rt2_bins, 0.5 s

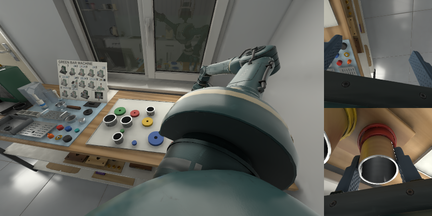R 183 -750 72, 13 -5 -99, 36 93 0, 52. L 479 32 352, 0 0 -100, 0 100 0, 110. Base. Head -60 40. Camera 72 -73 518, 38 -66 -64, -87 -50 0

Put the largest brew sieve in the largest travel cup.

0 128 128 129 128 128 128 108 128 128 128 128 128 128 0 128 128 128 128 128
